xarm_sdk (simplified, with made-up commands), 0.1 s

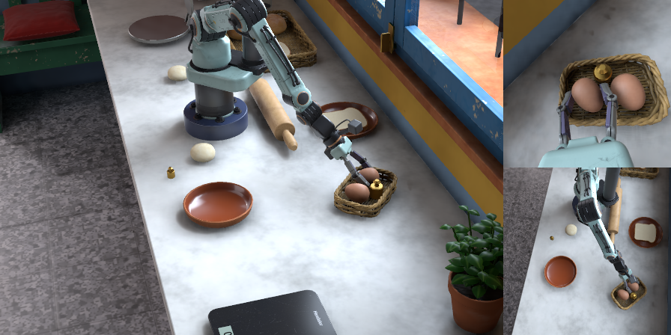R 95 476 37, -10 69 -72, 99 15 0, 45. Camera 1598 1101 1137, -71 -44 -55, -51 86 -4
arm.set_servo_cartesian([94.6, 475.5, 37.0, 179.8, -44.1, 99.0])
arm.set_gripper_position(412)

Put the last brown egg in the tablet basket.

arm.set_servo_cartesian([94.6, 475.5, 30.2, 179.7, -44.1, 98.9])
arm.set_gripper_position(368)
